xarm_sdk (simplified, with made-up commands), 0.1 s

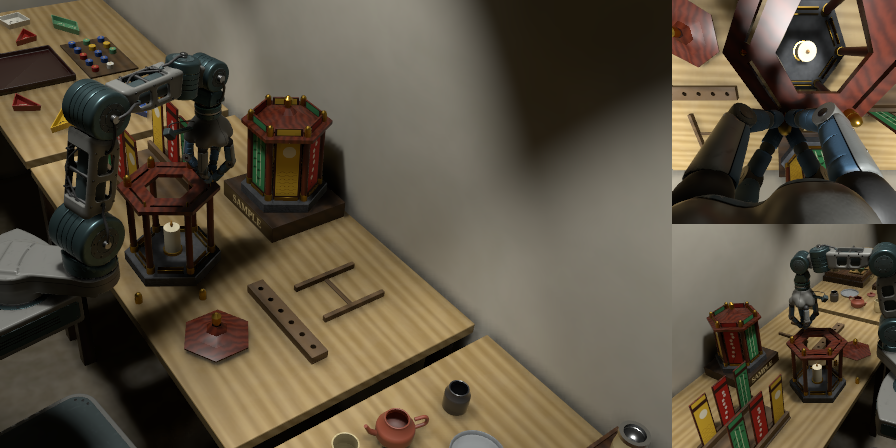R 518 -66 264, 0 0 -100, 80 61 0, 10, tips 0 -14 156, 15 0 157, 0 15 157, -14 0 157. Base. Camera -358 -1305 1269, 58 55 -60, 72 -69 8
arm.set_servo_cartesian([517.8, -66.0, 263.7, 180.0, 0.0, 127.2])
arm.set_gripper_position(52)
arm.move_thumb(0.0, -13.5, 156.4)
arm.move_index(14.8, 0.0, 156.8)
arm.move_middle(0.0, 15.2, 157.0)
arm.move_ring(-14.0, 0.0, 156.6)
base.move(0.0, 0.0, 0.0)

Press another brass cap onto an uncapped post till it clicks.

arm.set_servo_cartesian([517.9, -66.0, 256.6, 180.0, 0.0, 127.3])
arm.set_gripper_position(0)
arm.move_thumb(0.0, 11.6, 139.3)
arm.move_index(-24.1, 1.0, 125.8)
arm.move_middle(0.0, -24.6, 124.9)
arm.move_ring(24.0, 1.0, 126.5)
